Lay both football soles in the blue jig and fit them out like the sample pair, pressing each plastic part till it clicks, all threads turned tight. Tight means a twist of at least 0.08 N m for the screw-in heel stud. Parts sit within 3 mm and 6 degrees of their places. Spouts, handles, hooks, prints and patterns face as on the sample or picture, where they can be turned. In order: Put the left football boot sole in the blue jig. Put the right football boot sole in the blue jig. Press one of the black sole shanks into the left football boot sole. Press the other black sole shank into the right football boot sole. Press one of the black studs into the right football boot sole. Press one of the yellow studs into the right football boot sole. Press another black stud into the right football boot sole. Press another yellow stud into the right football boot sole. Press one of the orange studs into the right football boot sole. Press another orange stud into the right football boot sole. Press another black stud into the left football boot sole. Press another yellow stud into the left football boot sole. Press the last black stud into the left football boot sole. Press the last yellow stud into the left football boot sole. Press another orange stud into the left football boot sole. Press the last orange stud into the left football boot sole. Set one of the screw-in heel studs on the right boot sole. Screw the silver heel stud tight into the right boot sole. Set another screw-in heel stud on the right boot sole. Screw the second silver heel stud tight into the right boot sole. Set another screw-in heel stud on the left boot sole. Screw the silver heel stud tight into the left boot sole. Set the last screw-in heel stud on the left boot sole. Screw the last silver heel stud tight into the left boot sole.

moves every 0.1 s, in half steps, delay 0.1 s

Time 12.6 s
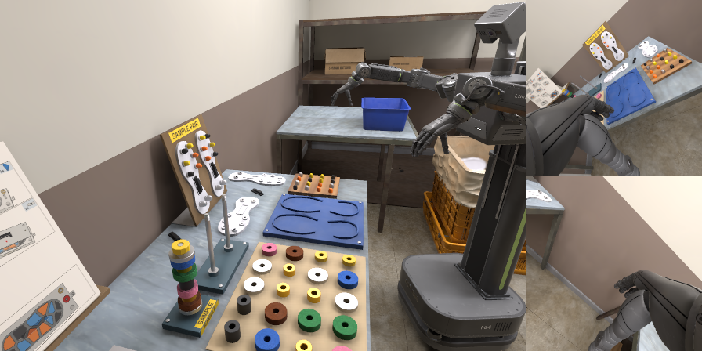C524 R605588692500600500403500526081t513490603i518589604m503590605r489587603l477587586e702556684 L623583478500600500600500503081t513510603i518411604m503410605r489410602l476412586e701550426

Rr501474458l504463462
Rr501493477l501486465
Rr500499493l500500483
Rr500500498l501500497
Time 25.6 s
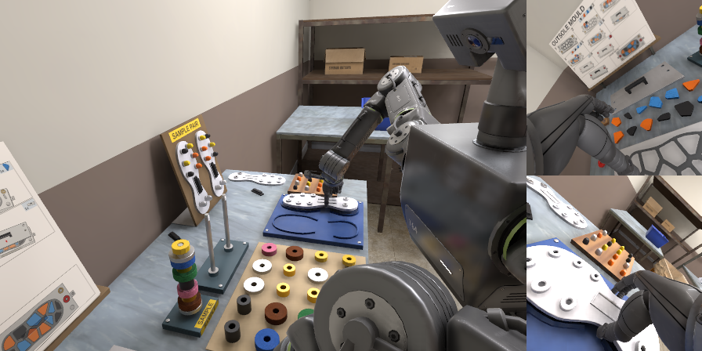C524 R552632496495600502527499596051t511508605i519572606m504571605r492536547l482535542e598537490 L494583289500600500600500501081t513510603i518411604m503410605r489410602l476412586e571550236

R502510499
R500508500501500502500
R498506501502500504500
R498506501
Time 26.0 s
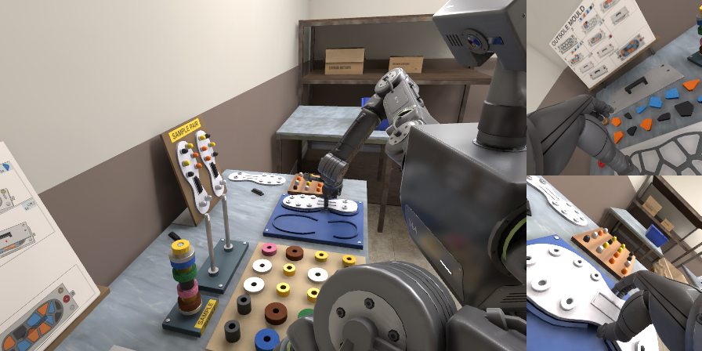C524 R551634496495600502528499596051t511508605i519572606m504571605r492536547l482535542e597538490 L494583289500600500600500501081t513510603i518411604m503410605r489410602l476412586e571550236

R499506498502500505500t506548481m501474492
R501506497
R501504497
hold
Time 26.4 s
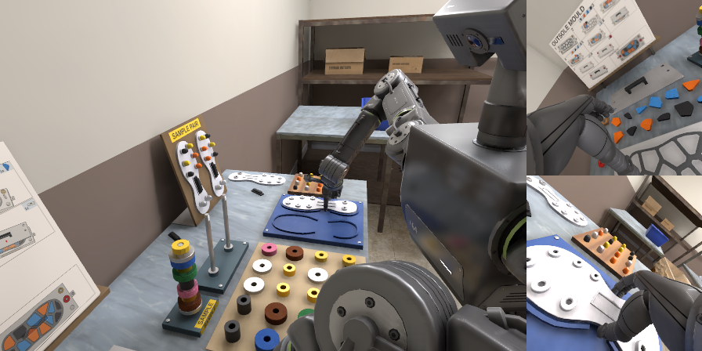C524 R551635496493600503529499596051t511509605i519572606m505572605r492536547l482535542e597539490 L494582289500600500600500501081t513510603i518411604m503410605r489410602l476412586e571550237

hold
R499500498501500502500
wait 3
R500498500500500500500
hold
hold
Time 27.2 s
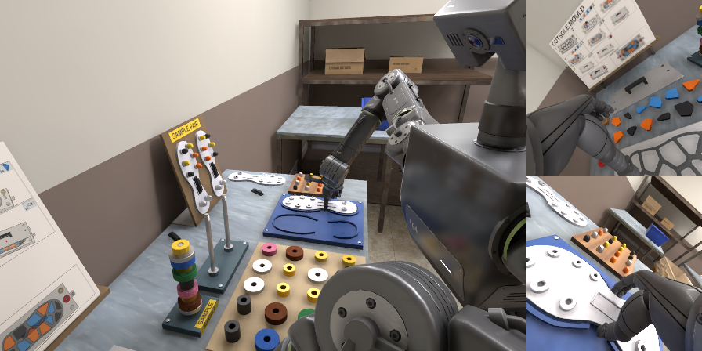C524 R551635496493600503529499596051t512508605i519572606m506572605r492536547l482535542e597539490 L494582289500600500600500501081t513510603i518411604m503410605r489410602l476412586e571550236

hold
R502498499t507548481
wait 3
Rt504536491i499481498m499481496
R499500498t501511499i500495500m500494499
Rt500499500i500501500m500501500
R498500496t500499500i500501500m500501500
Rt500498500i500501500m500501500
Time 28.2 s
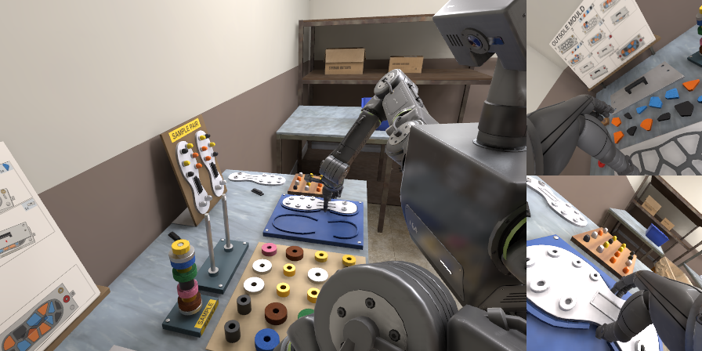C524 R551635497493600503529499596053t512507605i520573606m506572605r492536547l482535542e597538490 L494582289500600500600500501081t513510603i518411604m503410605r489410602l476412586e571550236

Rt500498500i500502500m500501500
Rt501494499i500506500m500505500r500500501l500500501
Rt501488498i500511499m500510500r500499503l500499503
Rt501490499i500508499m500510500l501498505
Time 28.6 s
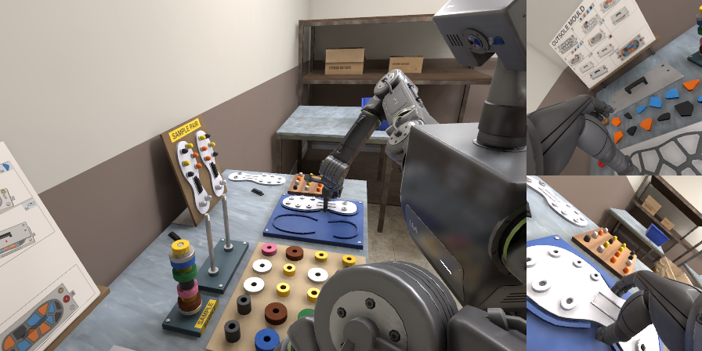C524 R551635496492600503529499596058t512506605i520576606m506575605r492536547l482535542e597539491 L494583289500600500600500501081t513510603i518411604m503410605r489410602l476412586e571550236

Rt500498500i500502500m499509500r500499505l500499503
Rt500503501i500497500
Rt500505500i500496500l500500501
Rt500503501i500496500m500500501r500500502
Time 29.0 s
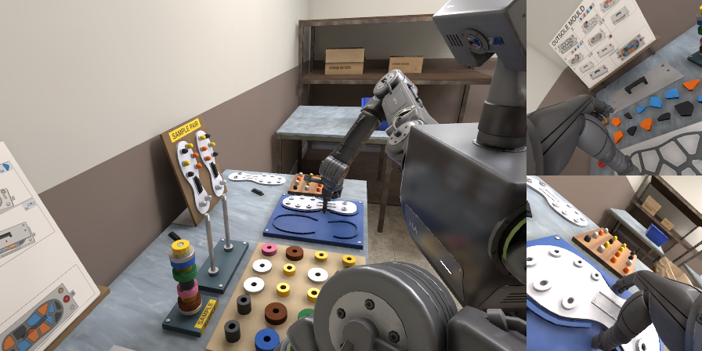C524 R551635496493600504529499596075t513498604i520583605m505587605r492534552l481533547e596539491 L494583289500600500600500501081t513510603i518411604m503410605r489410602l476412586e571550236

Rt500502500i500496500m500497500l501500501
Rm500496500r500500502l500500501
Rm500495500l500500501
Rl500500501
Rm500494500l501500502
R502498499t500498500i500502500
R502492499
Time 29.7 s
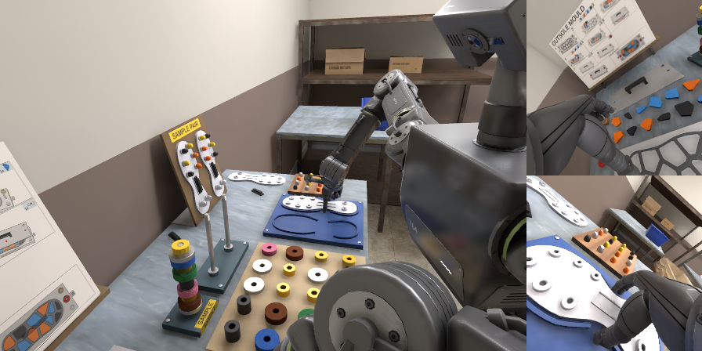C524 R551635496493600504529499596067t513501604i520578605m505583605r492534555l482533549e597539491 L494583289500600500600500501081t513510603i518411604m503410605r489410602l476412586e571550236

R502480499m500498501
R502466499m500500501
R503452501m500501500
R503444501e522458481
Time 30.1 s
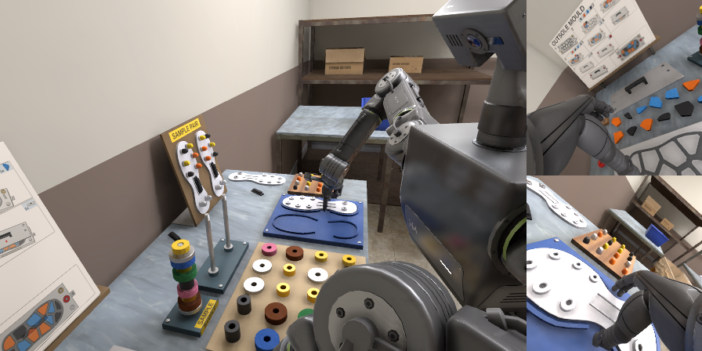C524 R551633496492600503529499596067t513499604i520580605m505579605r492534555l483533550e598537490 L494583289500600500600500501081t513510603i518411604m503410605r489410602l476412586e571550236

R503442501e517450479
R502458499e511460484
hold
hold
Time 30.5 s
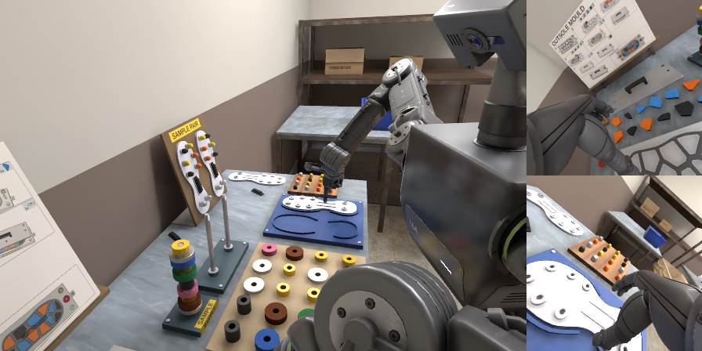C524 R551625496492600504529499596068t513499604i520580605m505580605r492534555l483533550e601531487 L494582289500600500600500501081t513510603i518411604m503410605r489410602l476412586e571550236

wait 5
R501500502
hold
hold
hold
R502498499 L502498499
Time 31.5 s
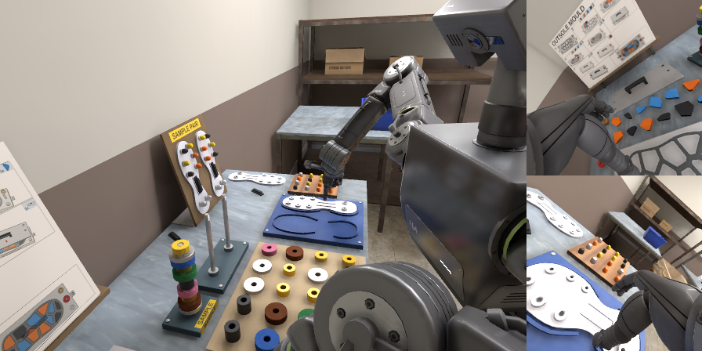C524 R551624496493600503529499596068t513499604i520580605m505580605r492534555l483533550e601530487 L494583289500600500600500501081t513510603i518411604m503410605r489410602l476412586e571550236

R502492499e500490500 L502492499e500492500
R502480499e500478500 L502480499e500480500
R502464499e500464500 L502464499e500464500
R502448499e502450499 L503448501e500452500
R502436499e505440496 L503434501e498444501
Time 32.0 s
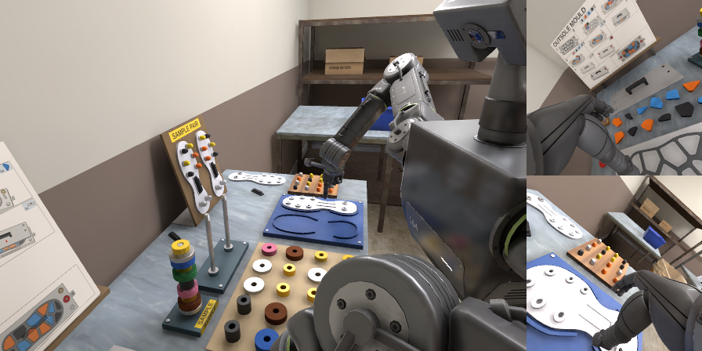C524 R551621496493600503529499596068t513499604i520580605m505580605r492534555l483533550e601527486 L494580289500600500600500501081t513510603i518411604m503410605r489410602l476412586e571547236

R502432499e507438495 L503432501e498442501
R502436499e505440496 L502436499e500444500
R502444499e502446499 L502444499e500446500
R502446499e500446500 L502446499e500448500
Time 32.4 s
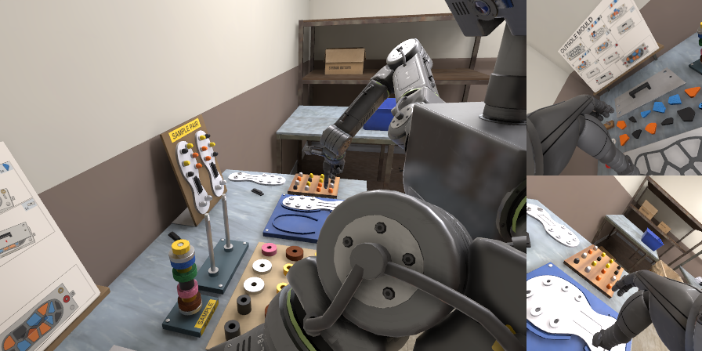C524 R551611496492600503529499596068t513499604i520580605m505580605r492534555l483533550e602517486 L494570289500600500600500501081t513510603i518411604m503410605r489410602l476412586e571538237

R503450501e500448500 L502448499e500448500
R503450501e500450500 L502450499e500450500
R503452501e500450500 L502452499e500450500
R502450499e500450500 L502450499e500452500
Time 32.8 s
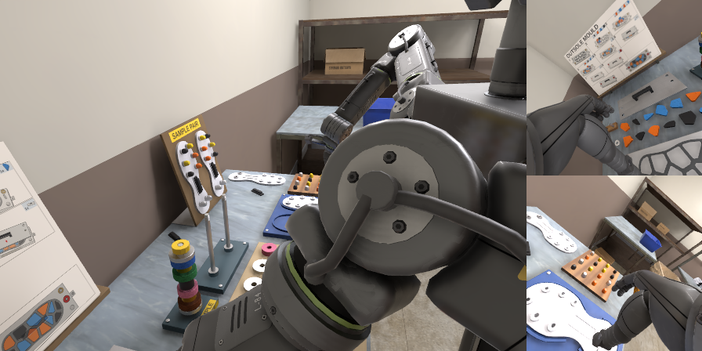C524 R551603496492600503529499596068t513499604i520580605m505580605r492534555l483533550e602509486 L494562289500600500600500501081t513510603i518411604m503410605r489410602l476412586e571530237

R502452499e500452500 L502452499e500452500
R502452499e500452500 L502450499e500452500
R502452499e501454502 L503452501e500452500
R502450499e501450502 L503450501e500450500
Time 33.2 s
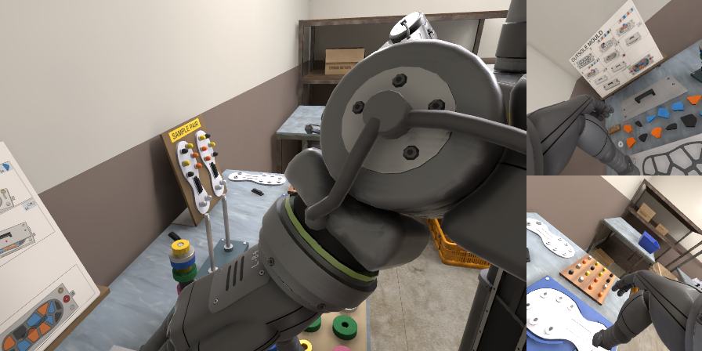C524 R551596496492600503529499596068t513499604i520580605m505580605r492534555l483533550e602501486 L494555289500600500600500501081t513510603i518411604m503410605r489410602l476412586e571522237

R502448499e501448502 L504448500e500448500
R500452500e497450503 L504452498e502448499
R500462500e493456505 L502462499e502454499
Re493472505 L502476499e501470497
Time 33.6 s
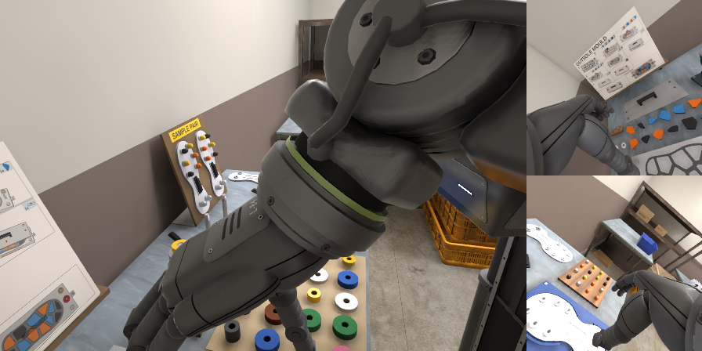C524 R551587496492600503529499596068t513499604i520580605m505580605r492534555l483533550e602493486 L494546289500600500600500501081t513510603i518411604m503410605r489410602l476412586e571514237

R502488499
hold
hold
hold
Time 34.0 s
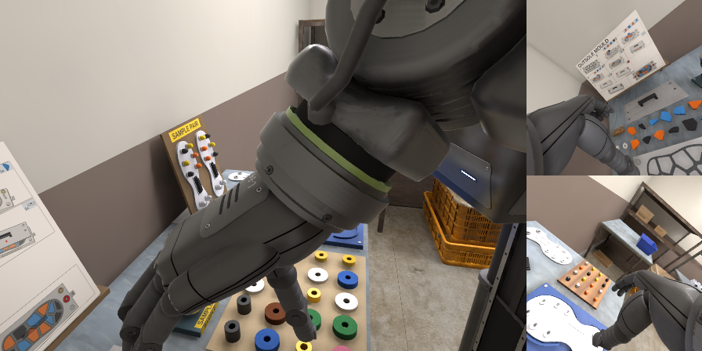C524 R551584496492600503529499596068t513499604i520580605m505580605r492534555l483533550e601490486 L494543289500600500600500501081t513510603i518411604m503410605r489410602l476412586e571511236

hold
hold
B503494500
B508482501
R500502504 B515468502
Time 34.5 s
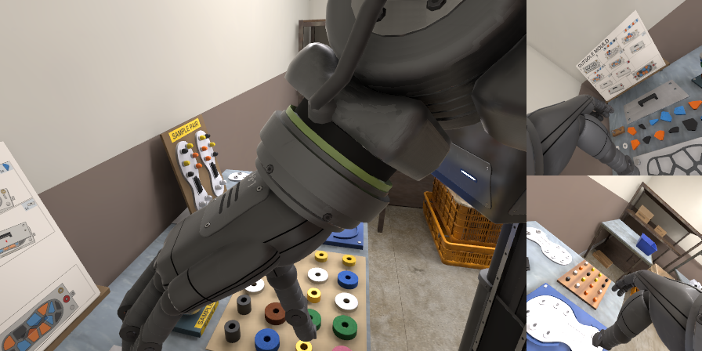C524 R551584496492600504529499596068t513499604i520580605m505580605r492534555l483533550e600490487 L494543289500600500600500501081t513510603i518411604m503410605r489410602l476412586e571511237

B520457503
B523450504
L495500509 B525446504
B525447503
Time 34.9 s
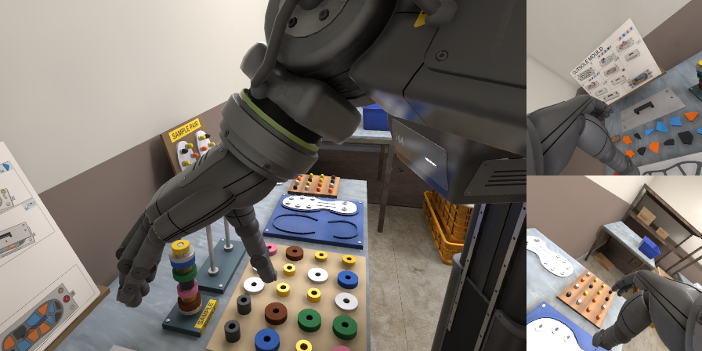C524 R542584514492600503528499596068t513499604i520580605m505580605r492534555l483533550e591490504 L486543306500600500600500502081t513510603i518411604m503410605r489410602l476412586e563510254

B522452503
B518461503
B513472502
B507485501
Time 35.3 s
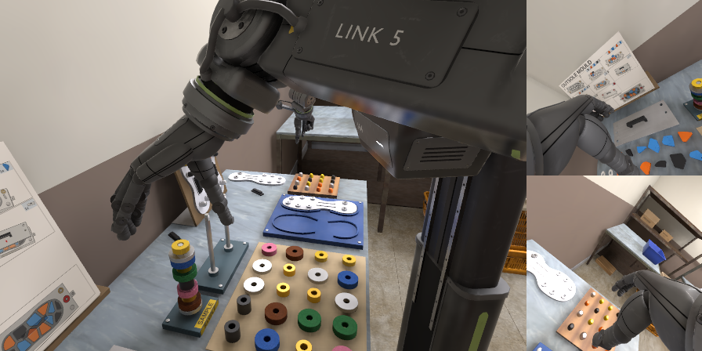C524 R530585534493600503527499596068t513499604i520580605m505580605r492534555l483533550e580490524 L476543326500600500600500503081t513510603i518411604m503410605r489410602l476412586e555511274

hold
hold
hold
hold
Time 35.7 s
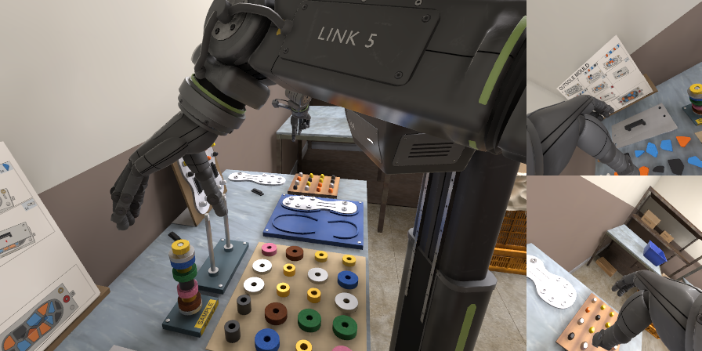C524 R528584537492600503527499596068t513499604i520580605m505580605r492534555l483533550e578490528 L475543328500600500600500503081t513510603i518411604m503410605r489410602l476412586e554511278

hold
hold
hold
hold
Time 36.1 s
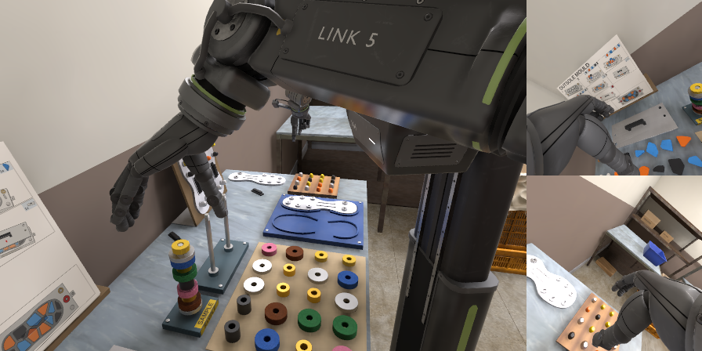C524 R528584537492600503527499596068t513499604i520580605m505580605r492534555l483533550e578490528 L475543328500600500600500503081t513510603i518411604m503410605r489410602l476412586e553511278

hold
hold
hold
hold
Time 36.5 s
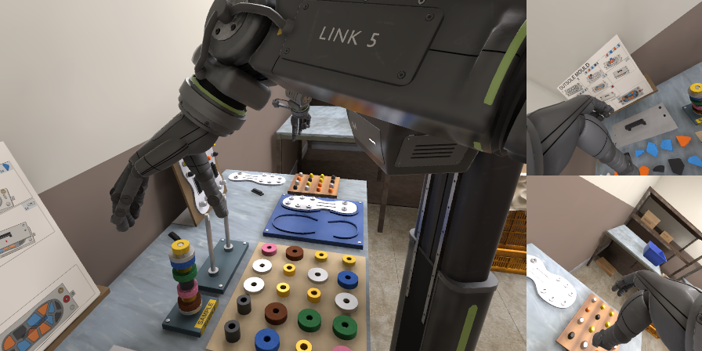C524 R528584537492600503527499596068t513499604i520580605m505580605r492534555l483533550e578490528 L475543328500600500600500503081t513510603i518411604m503410605r489410602l476412586e553511278

R484514514
R466530526
R439552544499500498500
R417570560498502496500
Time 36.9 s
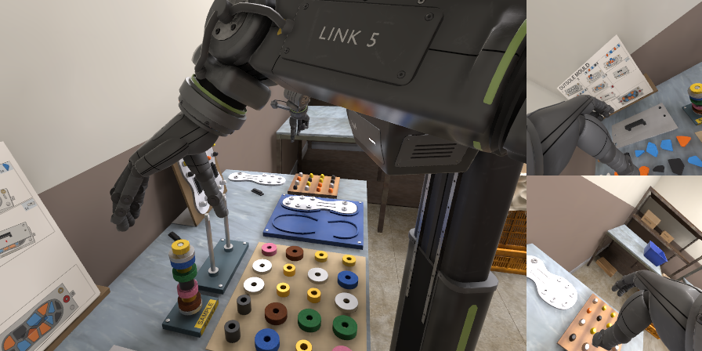C524 R527585538492600503527499596068t513499604i520580605m505580605r492534555l483533550e576492529 L475543328500600500600500503081t513510603i518411604m503410605r489410602l476412586e553511278

R401582574
R391590581498504496500
R386594583498504496500
R386596583498504496500
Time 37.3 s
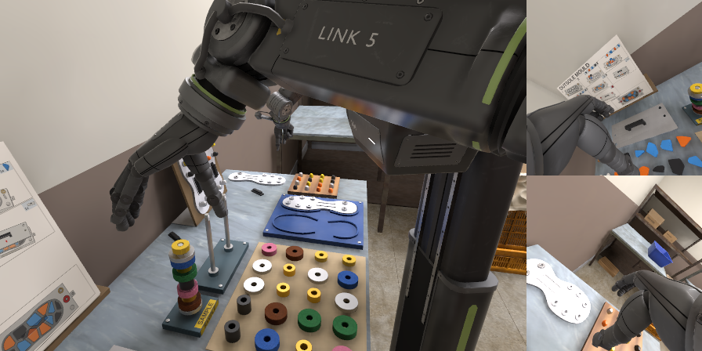C524 R511598549495600502528500596068t513499604i520580605m505580605r492534555l483533550e565506535 L475543328500600500600500503081t513510603i518411604m503410605r489410602l476412586e553511278

R388598582498504496500
R392602578500502496500
R407606567500502496500
R425606553500502496500
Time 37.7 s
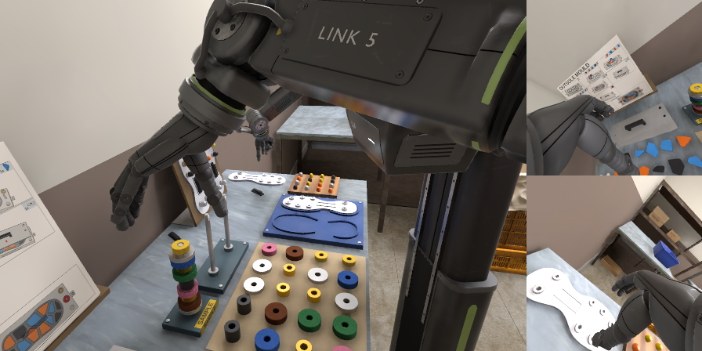C524 R493614563498600500530501595068t513499604i520580605m505580605r492534555l483533550e549527534 L475543328500600500600500503081t513510603i518411604m503410605r489410602l476412586e553511278

R452594534
R472578521
R489554509
R497534503
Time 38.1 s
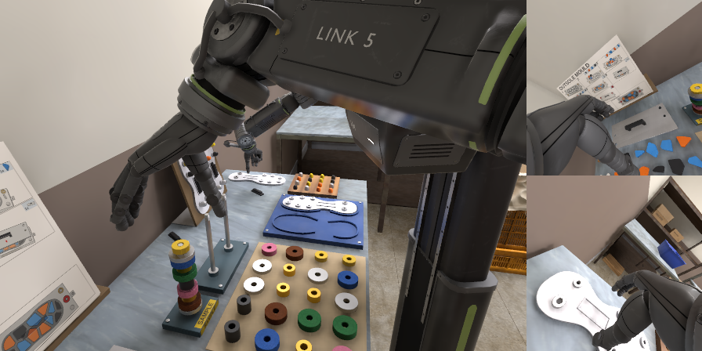C524 R483628570500600499531501595068t513499604i520580605m505580605r492534555l483533550e536544527 L475543329500600500600500503081t513510603i518411604m503410605r489410602l476412586e554511278

R500518500
hold
hold
hold
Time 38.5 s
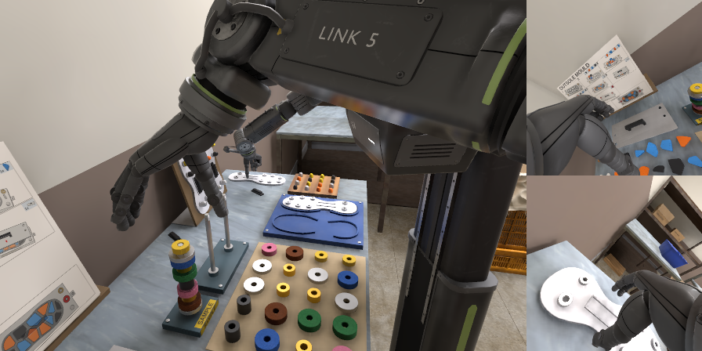C524 R482634570500600500531500595068t513499604i520580605m505580605r492534555l483533550e534548525 L475543328500600500600500503081t513510603i518411604m503410605r489410602l476412586e554511278

hold
R504508500
R508518499
R508524499
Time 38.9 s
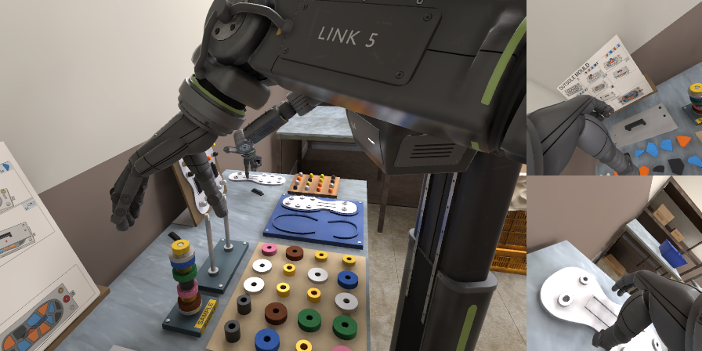C524 R482635571500600500531500595068t513499604i520580605m505580605r492534555l483533550e534548524 L475543328500600500600500503081t513510603i518411604m503410605r489410602l476412586e554511278

R505526498t500502500i500498500m500498500
R504520500t500506500m500497500
R502514499t500501500m500498500
hold
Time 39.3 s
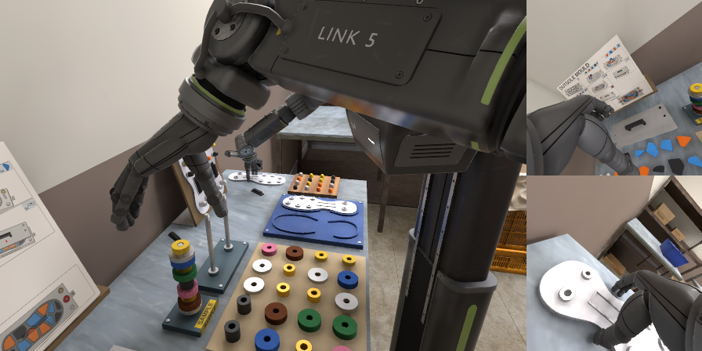C524 R483639571500600500531500595063t513502604i520578605m505578605r492534555l483533550e533551523 L475543328500600500600500503081t513510603i518411604m503410605r489410602l476412586e554511278

hold
hold
Rt500504500i500497500m500497500
Rt500506500i500495500m500495500
Rt500506500i500495500
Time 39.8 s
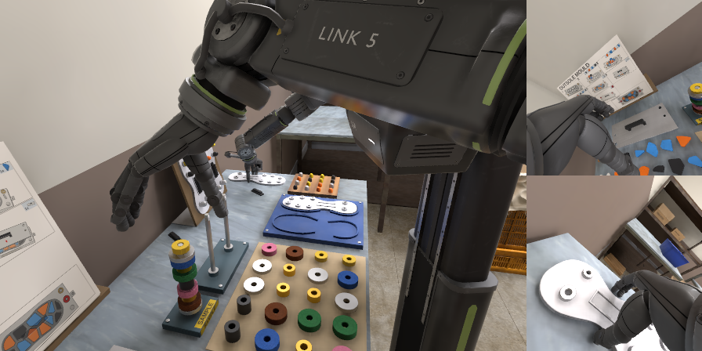C524 R483639571500600500531500595062t513502604i520576605m505577605r492534555l483533550e532551522 L475543328500600500600500503081t513510603i518411604m503410605r489410602l476412586e554511278

Rt500506500i500495500m500495500
Rt500501500i500495500m500495500
Ri500499500
Rt501521499i499491500m500491500r500500499l500500499
Rt503541491i499482498m500483497r500500497l500500498
Rt506554479i498473495m500475493
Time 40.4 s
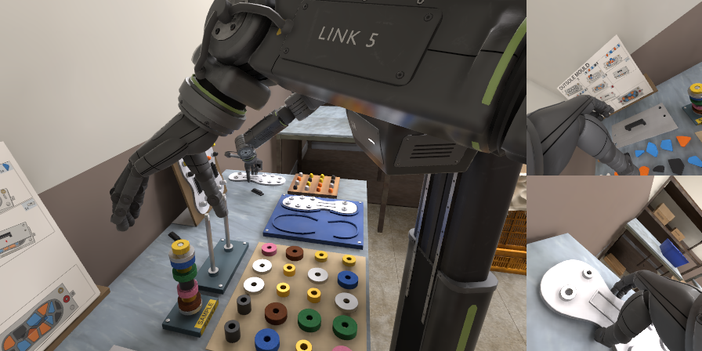C524 R483639571500600500531500595056t512504604i520572605m505573605r492534555l483533550e532551522 L475543328500600500600500503081t513510603i518411604m503410605r489410602l476412586e553511278

Rl500500498
Rt505552478i498471494m499473492r500500498l500500498
Rr500500498
Rr499500498l500500498
hold
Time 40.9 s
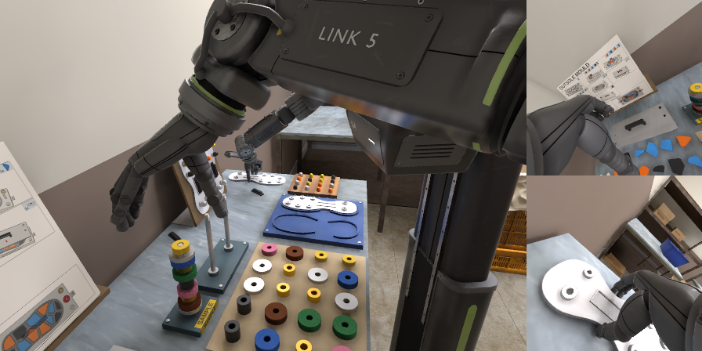C524 R483639570500600500531500595051t512508605i520571605m505572605r492534550l482533546e532551522 L475543328500600500600500503081t513510603i518411604m503410605r489410602l476412586e553511278

Rt506551478r500500498l500501498
R503498501
R503492501
R504476498500498500500r500501498l500501498
R505452496500494500500
R512432482500480500500
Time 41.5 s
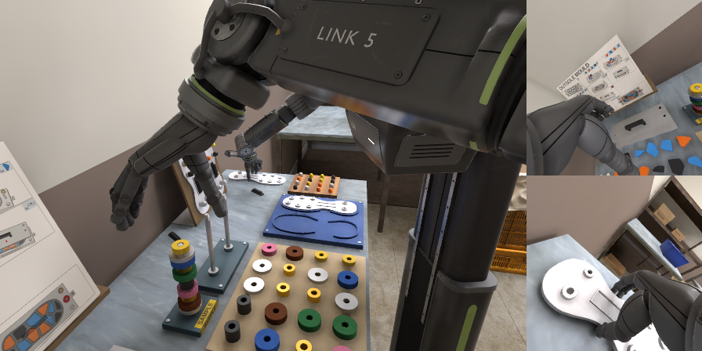C524 R483638571500600500530500595051t513508605i520571605m505572605r492535548l482535543e533551523 L475543329500600500600500503081t513510603i518411604m503410605r489410602l476412586e553511278

R523418464500462500500
R533424442499446498500r499501499
R545440423499436498500
R549462413499432498500
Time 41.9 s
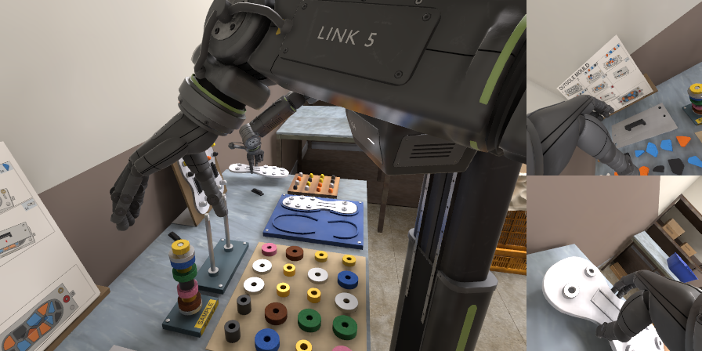C524 R486626565500600501510499599051t513508605i520571605m505572605r491535547l482535543e542539531 L475543329500600500600500503081t513510603i518411604m503410605r489410602l476412586e554511278

R552478409499430498500
R552490409498430496500
R550494410498430496500
R551498412497430497500
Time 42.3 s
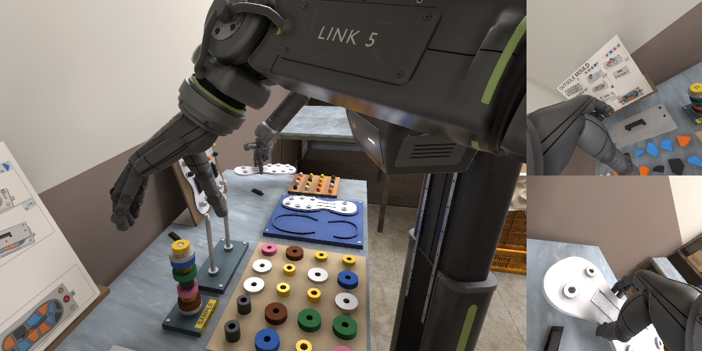C524 R494623551501600502472499596051t513508605i520571605m505572605r491536547l482535543e552527535 L475543328500600500600500503081t513510603i518411604m503410605r489410602l476412586e553511278

R550498415497430497500
R548498416499430498500
R547498418499430498500
R547498418499430498500
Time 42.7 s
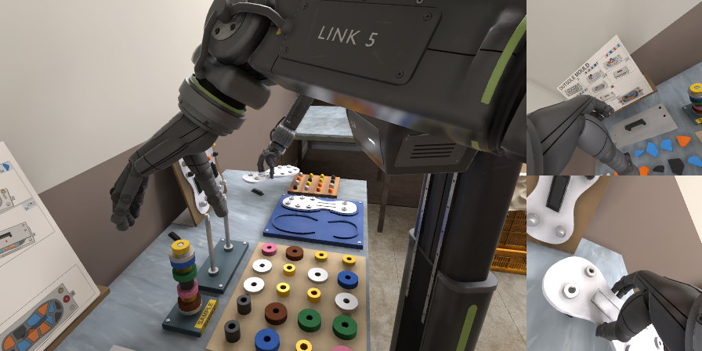C524 R501623538501600502438499579051t513508605i520571605m505572605r491536547l482535543e556519536 L475543328500600500600500503081t513510603i518411604m503410605r489410602l476412586e553511278

R546496421499430498500
R547496423499430498500e517480499
R545496423500430500500
R545498423502430499500
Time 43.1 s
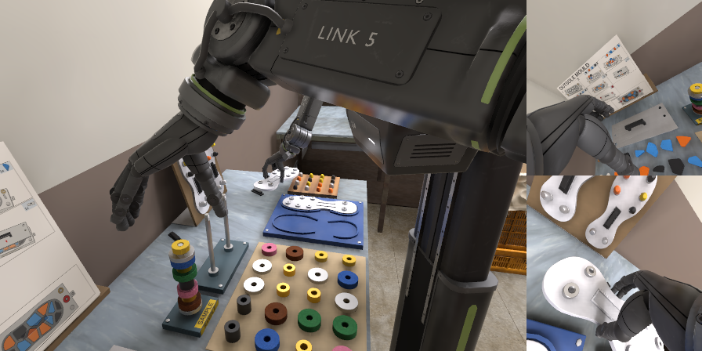C524 R508622526501600502413500549051t513508605i520571605m505572605r491536547l482535543e559515536 L475543328500600500600500503081t513510603i518411604m503410605r489410602l476412586e553511278

R545498423502430499500
R545498423502430499500
R545498423500432500500
R545498423500432500500
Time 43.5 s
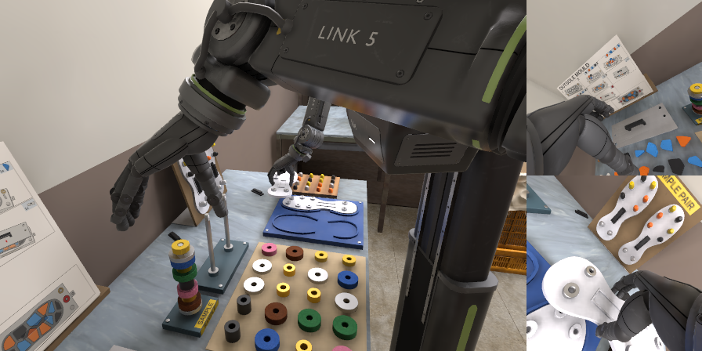C524 R514622514500600504401500513051t513508605i520571605m505572605r491536547l482535543e561513536 L475543328500600500600500503081t513510603i518411604m503410605r489410602l476412586e553510278

R547498423500432500500
R547496423502430499500
R547496423502430499500
R547496423503430501500
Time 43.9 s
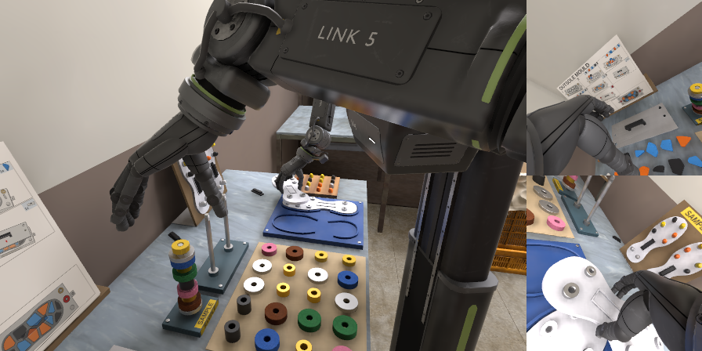C524 R521622503499600504402500480051t513508605i520571605m505572605r491536547l482535543e561512536 L475543328500600500600500503081t513510603i518411604m503410605r489410602l476412586e553510278

R546498421501430502500
R547498418501430502500
R547498418501430502500
R550498415500432500500
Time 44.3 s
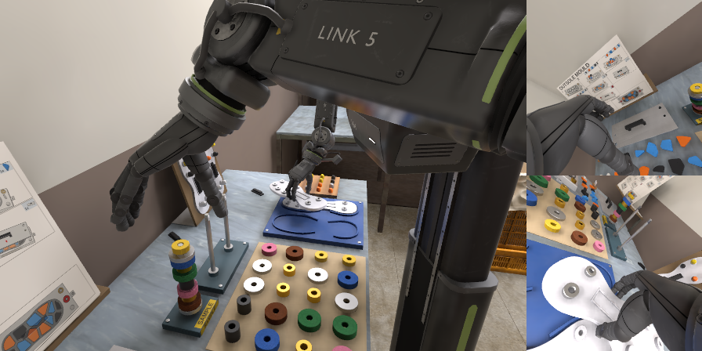C524 R529622489497600504420500440051t513508605i520571605m505572605r491536547l482535543e561513536 L475543328500600500600500503081t513510603i518411604m503410605r489410602l476412586e553510278

R551498412500432500500
R552504409501432502500
R552514409501432502500
R547526418501438502500
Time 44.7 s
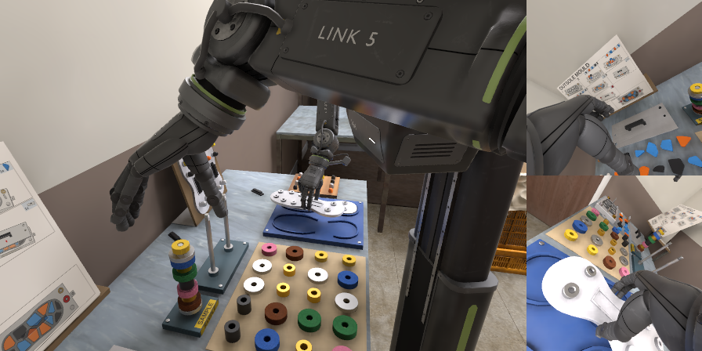C524 R535622476495600504444500417051t513508605i520571605m505572605r491536547l482535543e559517536 L475543328500600500600500503081t513510603i518411604m503410605r489410602l476412586e553510278

R537538436498452501500
R524540459498468501500
R513534479
R507520490
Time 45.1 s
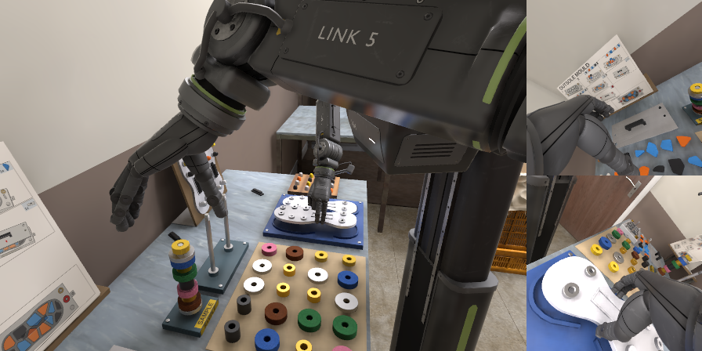C524 R542628465494600502471500404051t513508605i520571605m505572605r491536547l482535543e557528535 L475543328500600500600500503081t513510603i518411604m503410605r489410602l476412586e553510278

R504510498501496502500
hold
hold
hold
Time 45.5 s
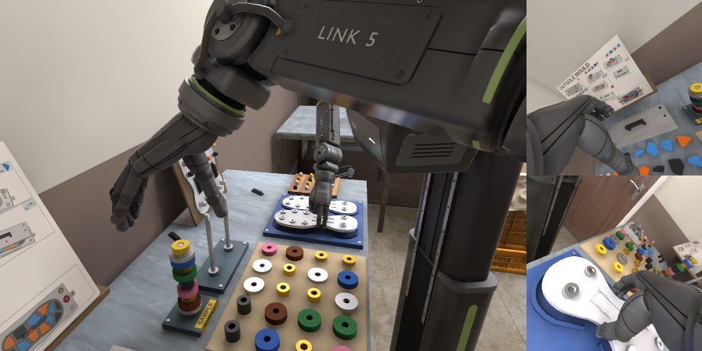C524 R542631464494600502473500404051t513508605i520571605m505572605r491536547l482535543e557531535 L475543328500600500600500503081t513510603i518411604m503410605r489410602l476412586e553510278

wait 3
R502504499499500498500
R502510499
R502514499501500497500
R500514500
